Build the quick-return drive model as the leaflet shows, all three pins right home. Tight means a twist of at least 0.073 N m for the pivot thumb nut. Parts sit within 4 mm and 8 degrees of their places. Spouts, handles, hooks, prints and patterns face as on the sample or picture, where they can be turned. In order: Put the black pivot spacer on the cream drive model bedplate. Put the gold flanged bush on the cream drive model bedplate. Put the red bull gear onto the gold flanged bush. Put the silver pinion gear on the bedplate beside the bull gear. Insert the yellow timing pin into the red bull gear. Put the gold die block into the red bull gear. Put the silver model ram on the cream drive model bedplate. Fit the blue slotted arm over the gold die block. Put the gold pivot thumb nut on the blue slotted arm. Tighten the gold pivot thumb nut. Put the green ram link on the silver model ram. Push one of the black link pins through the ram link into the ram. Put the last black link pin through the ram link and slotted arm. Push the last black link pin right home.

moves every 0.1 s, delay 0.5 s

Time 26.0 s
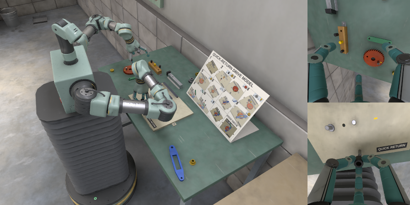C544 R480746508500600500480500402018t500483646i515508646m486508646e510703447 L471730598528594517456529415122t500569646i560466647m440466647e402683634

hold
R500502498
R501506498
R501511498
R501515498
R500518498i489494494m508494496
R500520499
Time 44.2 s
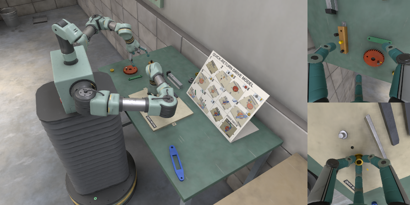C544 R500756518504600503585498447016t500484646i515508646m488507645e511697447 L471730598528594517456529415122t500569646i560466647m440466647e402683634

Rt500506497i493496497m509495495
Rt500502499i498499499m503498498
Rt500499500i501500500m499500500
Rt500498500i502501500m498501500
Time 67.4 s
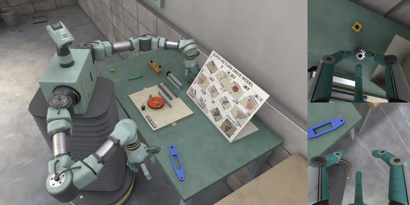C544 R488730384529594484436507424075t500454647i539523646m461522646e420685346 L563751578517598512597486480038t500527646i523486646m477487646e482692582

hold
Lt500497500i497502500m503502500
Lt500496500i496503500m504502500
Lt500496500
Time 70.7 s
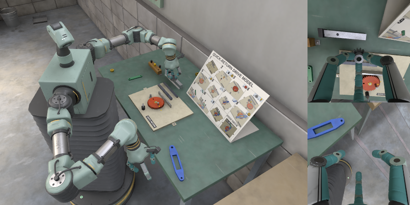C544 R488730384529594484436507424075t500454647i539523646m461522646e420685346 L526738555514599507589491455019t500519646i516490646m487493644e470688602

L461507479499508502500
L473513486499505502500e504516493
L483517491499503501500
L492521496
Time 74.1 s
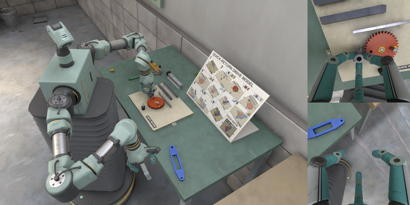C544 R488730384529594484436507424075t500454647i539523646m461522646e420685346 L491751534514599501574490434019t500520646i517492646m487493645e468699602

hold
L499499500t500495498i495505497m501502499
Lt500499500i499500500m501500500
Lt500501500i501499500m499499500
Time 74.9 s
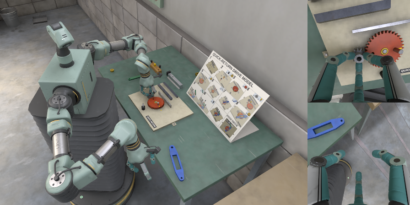C544 R488730384529594484436507424075t500454647i539523646m461522646e420685346 L491755534514599501574490434019t500520646i517492646m487493645e467702602

Li501499500m497498501
Lm496497501
hold
Li500499500m498498501
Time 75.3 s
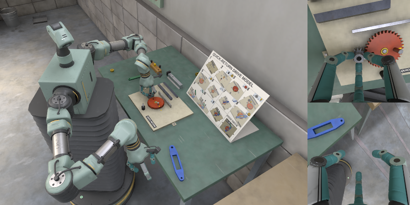C544 R488730384529594484436507424075t500454647i539523646m461522646e420685346 L491755534514599501574490434024t500522646i519490646m486492645e467702602

Lm499499501
hold
hold
L499485501
L499472502
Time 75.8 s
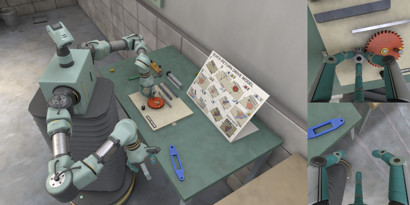C544 R488730384529594484436507424075t500454647i539523646m461522646e420685346 L491755534514599501574490434029t500523646i520489646m481489646e467702602

L500458505
L500455510501501499500m501501500
L501462524502503497500t500496499i495502498m505503498
L502475539503505496500t500501500i500499500m501500500
L503487552504506495500t500497499i496502499m504502498
L503495559505507494500t500501501i501500501m498499501
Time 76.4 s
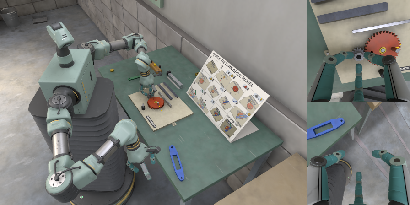C544 R488730384529594484436507424075t500454647i539523646m461522646e420685346 L491751534515599501574489434030t500523646i520489646m480488647e468699602

L504498562505507494500i501500501
L504499563506508495500
L505499563507508497500
L505499563507507498500
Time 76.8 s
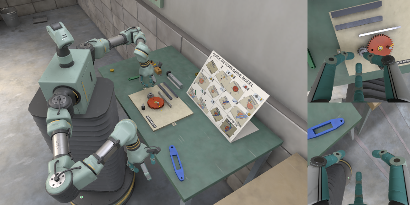C544 R488730384529594484436507424075t500454647i539523646m461522646e420685346 L491738541517598502572489431025t500521646i518489645m482490646e464690607

L505499563506507501500
L505499563504507503500
L506499563501508506500
L506499563499508509500
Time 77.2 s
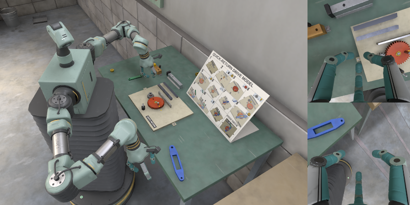C544 R488730385529594484436507424075t500454647i539523646m461522646e420685346 L493737559524597505566488426027t500522647i518489646m481489646e447687621

L506499561496508513500
L506501557495507514500
L505508545495506513500
L503515531496504510500
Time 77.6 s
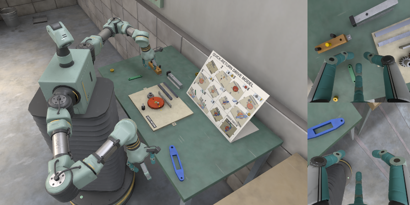C544 R488730385529594484436507424075t500454647i539523646m461522646e420685346 L496737585525596510557494418028t500522647i519489646m481489647e431685628

L501521517497503507500
L500523508498501505500
L499516502
hold
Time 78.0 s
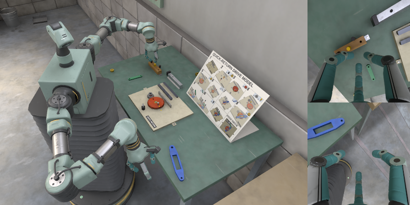C544 R488730385529594484436507424075t500454647i539523646m461522646e420685346 L498737604514599506551498414028t500522647i519489646m481489647e426684630

hold
hold
L499499500
hold
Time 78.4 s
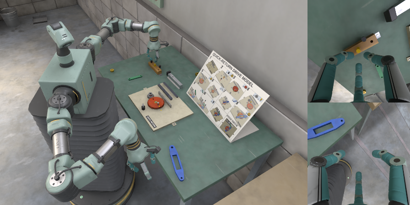C544 R488730385529594484436507424075t500454647i539523646m461522646e420685346 L499744615501600500547499412028t500522647i519489646m481489647e429686629

hold
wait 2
R499499500
hold
L499498499
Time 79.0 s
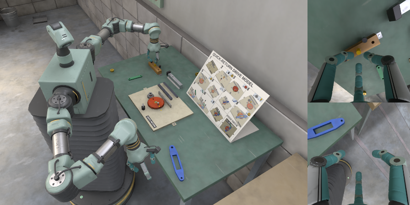C544 R488730385529594484436507424075t500454647i539523646m461522646e420685346 L499747615500600500547500412028t500522647i519489646m481489647e429686629

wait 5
L500508499
L500517499
L500523499
L499521499
L499513500
L499505500
hold
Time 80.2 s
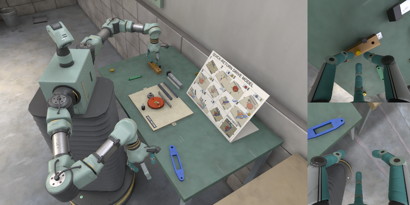C544 R488730385529594484436507424075t500454647i539523646m461522646e421685346 L499747615500600500547500412028t500522647i519489646m481489647e430686629

L499499499t500495500i497502500m504502500
Lt500494500i496502500
Lt500494500i496503500m505503500
Lt500494500i496503500m505503500
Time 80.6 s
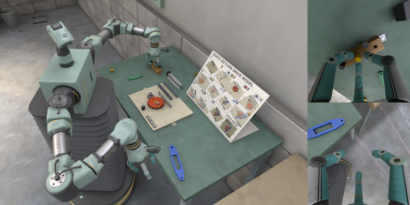C544 R488730385529594484436507424075t500454647i539523646m461522646e421685346 L499755615500600500547500412028t500522647i519489646m481489647e430688628

Lt500494500i496503500m505503500
Lt500494500i495502500m505503500
Lt500499500i499500500m505503500
Lt500498499i498501499m501501499
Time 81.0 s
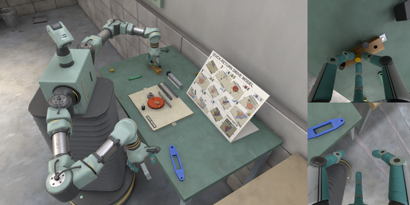C544 R488730385529594484436507424075t500454647i539523646m461522646e421685346 L499755615500600500547500412021t500518647i516490647m484490647e430689628

Lt500495497i494504496m505503496
Lt500492496i491506495m507504495
Lt500493497i493505496m506503496
hold
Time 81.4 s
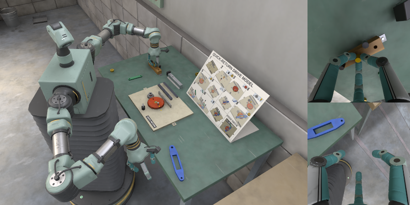C544 R488730385529594484436507424075t500454647i539523646m461522646e421685346 L499755615500600500547500412012t500513648i514492648m488493647e430689628

Lt500494498m506503498
hold
hold
hold
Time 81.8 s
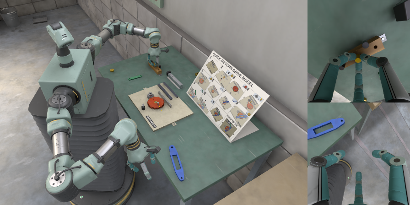C544 R488730385529594484436507424075t500454647i539523646m461522646e421685346 L499755615500600500547500412011t500512647i513492647m489494646e430689628

L499484500
L499468500
L499452497
L498447491501501500500
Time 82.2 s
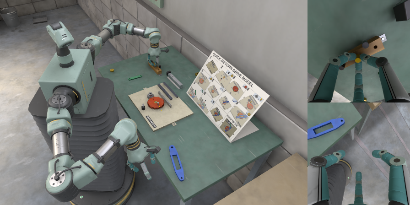C544 R488730385529594484436507424075t500454647i539523646m461522646e421685346 L499755615500600500547500412010t500512647i513492647m489494647e430689628

L498455476500502500500t500494497i492506496m507504496
L498469460500503501500t500493497m508504496
L498484446500503501500t500492496i491507495m509505495
L498493438500503500500
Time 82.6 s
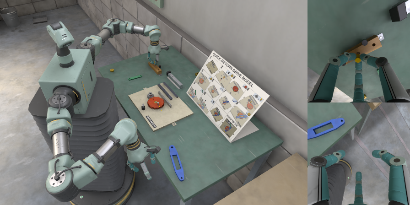C544 R488730385529594484436507424075t500454647i539523646m461522646e421685346 L499749615500600500547500412010t500512647i513492647m489494647e430688628

L497498433500503500500m508505495
L497499432500504500500t500495497i493505497m505503497
L496499432500504500500e537500482
L497499432499504500500
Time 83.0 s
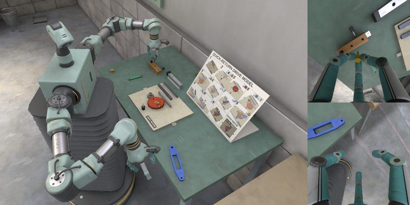C544 R488730385529594484435507424075t500454647i539523646m461522646e421685346 L499735606500600500545500411010t500512647i514492647m490494647e432684628

L497499432499504500500
L497499432499504501500
L497498433500504501500
L497498433500503500500
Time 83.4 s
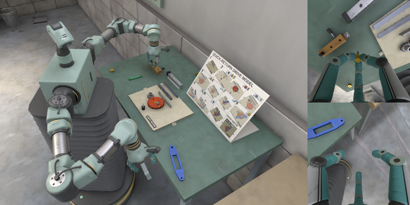C544 R488730385529594484436507424075t500454647i539523646m461522646e421685346 L498734582500600501541501409010t500512647i514492647m490494647e441684624

L497499433499503500500
L496500434499503500500
L497504445499503500500
L497509458500503500500
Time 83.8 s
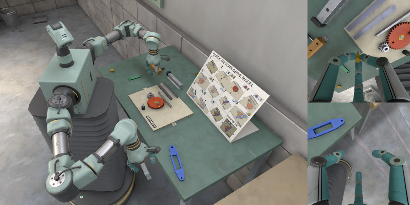C544 R488730385529594484435507424075t500454647i539523646m461522646e421685346 L497734558500600500536500407010t500512647i514492647m489494647e455685616

L498516475
L498521486
L499525495
L499525499
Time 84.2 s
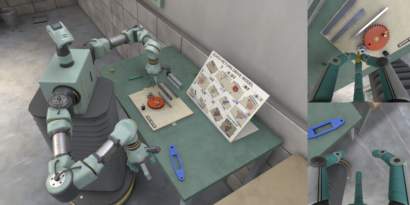C544 R488730385529594484435507424075t500454647i539523646m461522646e420685346 L497734534499600500533501405010t500512647i514492647m489494647e471686601

L499518501
L499508501499500499500
hold
hold
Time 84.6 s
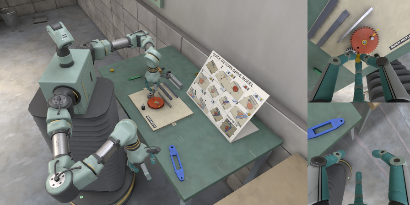C544 R488730384529594484436507424075t500454647i539523646m461522646e420685346 L496741524499600501531501405010t500512647i514492647m489494647e477690591

hold
hold
hold
Li492505496
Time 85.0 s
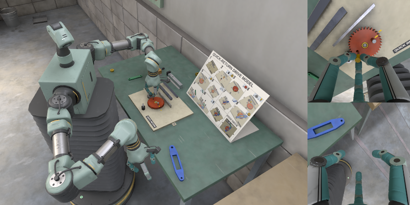C544 R488730384529594484436507424075t500454647i539523646m461522646e420685346 L496747524500600500531500405010t500512647i514492647m489494647e477694591

hold
hold
hold
hold
L499499502
hold
L499499502
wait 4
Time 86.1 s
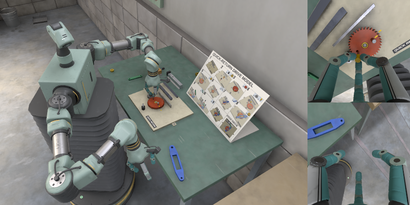C544 R488730384529594484436507424075t500454647i539523646m461522646e420685346 L496747524500600500531500405010t500512647i514492647m489494647e477694592

hold
L499502501502500500500
L498506502503500499500
L498508502
L499508501
L500508501
L500509500
L499509501
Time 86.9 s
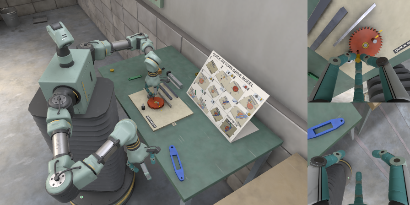C544 R488730384529594484436507424075t500454647i539523646m461522646e420685346 L496747525500600501531501405010t500512647i514492647m489494647e477694592

L499508501
L499504501t501495498i491506495
hold
hold
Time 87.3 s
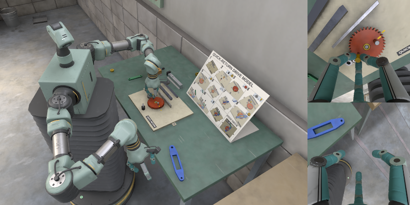C544 R488730384529594484436507424075t500454647i539523646m461522646e420685346 L496750525501600503531502405010t500512647i514492647m489494647e477696591

L499502501t501493498i490506495m507503497
L499505501t501490496i487508493m511505494e500508497
L499505501t501490495i486509492m512506493
Lt501489494i484511490m514508492
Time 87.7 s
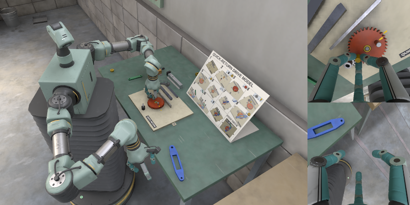C544 R488730384529594484436507424075t500454647i539523646m461522646e420685346 L496753525501600502531502405010t500512647i513492647m489494646e477698591

Lt501488493i483512489m515509491
Li482512489
Lt501487493
L499502501t501485492i479513487m518510489
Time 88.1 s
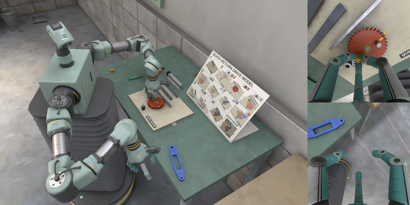C544 R488730384529594484436507424075t500454647i539523646m461522646e420685346 L496754525501600503531502405010t500511647i513492647m490494646e476698591

L499504501t501482490i476515483m522512485
L499507501t501481489i475515482
Lt501481489
Lt501481490
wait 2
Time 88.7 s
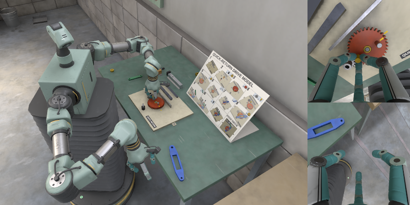C544 R488730384529594484436507424075t500454647i539523646m461522646e420685346 L496754525501600502531502405009t500511646i513493646m490494646e476699591

L499504501t501480488i474516481m524513483
L499505501t501480488i473517480
Lt501480488
Lt501480488
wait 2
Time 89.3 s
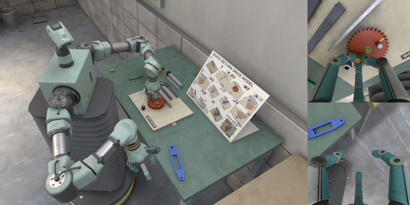C544 R488730384529594484436507424075t500454647i539523646m461522646e421685346 L496755525501600502531502405008t500511646i513493646m490494646e476700591

L499502501
L499499501t501485492i479513486m519510488
Lt500495497i492505496m507504496
Lt500501500i501500500m499500500
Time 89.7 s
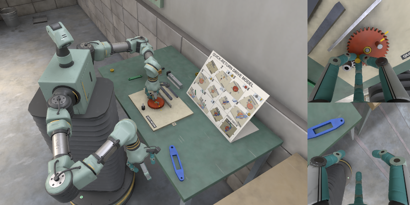C544 R488730384529594484436507424075t500454647i539523646m461522646e421685346 L496755525501600502531502405008t500510646i513493646m490494646e476700591

Lt500502500i502499500m498499500
Lt500503500i502499500m498498500
Lt500504500i503498500m497498500
L499499501t500506500i503498500m496498500
Lt500504500
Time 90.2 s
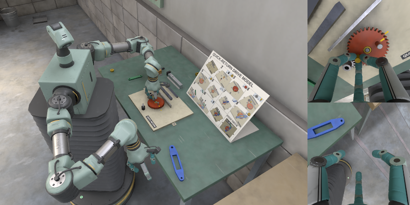C544 R488730384529594484436507424075t500454647i539523646m461522646e421685346 L496755525501600503531502405009t500511646i513492646m490494646e476700591

Li499500500
Li499501500
hold
hold
L499488501
